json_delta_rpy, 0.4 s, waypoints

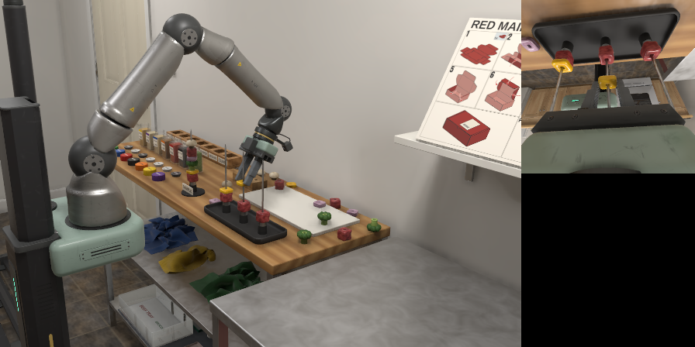R 439 -82 1018, -54 0 -84, -1 -100 0, 33. Base. Camera -403 -1340 1532, 55 77 -31, 81 -58 0

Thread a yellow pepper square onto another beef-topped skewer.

{"arm": {"position": {"x": 0.4, "y": 0.1, "z": -45.6}, "rotation": {"roll": 0.3, "pitch": -0.5, "yaw": -0.1}, "grip": 0.28}, "base": {"forward": 0.0, "left": 0.3, "turn_left": 0.0}}
